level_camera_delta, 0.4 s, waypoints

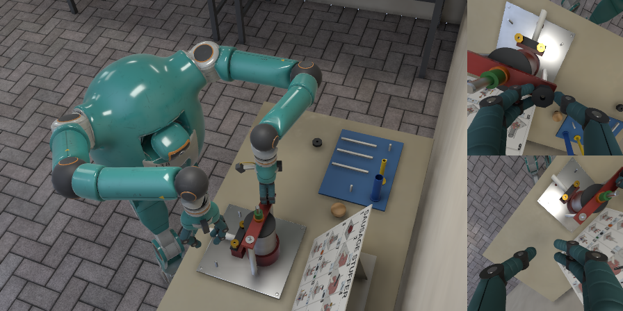R -174 1112 658, -1 100 1, 93 0 37, 27, tips 0 -22 145, 12 22 147, -12 21 147. L -20 1239 881, 0 100 0, 6 0 100, 27, tips 0 21 145, 12 -25 147, -12 -23 147. Base. Camera 1463, -7 77 63, 100 10 0

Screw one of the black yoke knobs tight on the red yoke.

R500500500500500500501t500500500i500500500m500501500 L500500500501523500506t500502500i500497500m500497500
